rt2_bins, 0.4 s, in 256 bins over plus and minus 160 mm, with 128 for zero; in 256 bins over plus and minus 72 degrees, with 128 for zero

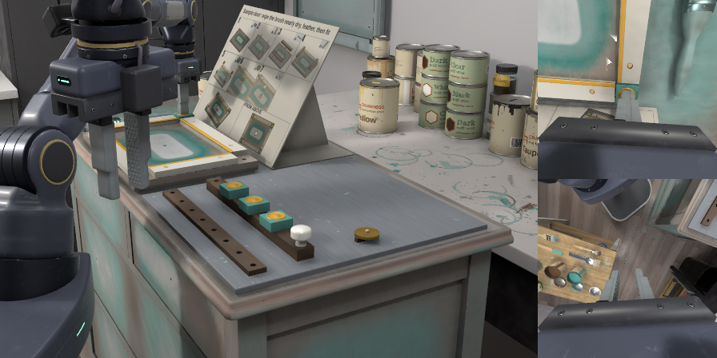R 353 -184 237, 0 0 -100, 50 86 0, 26. L 153 776 50, 0 1 -100, -58 81 1, 0. Base. Camera 587 -814 480, -14 93 -35, 99 14 -1

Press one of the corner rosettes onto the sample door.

0 128 129 128 128 128 128 194 133 119 147 128 128 128 255 128 128 128
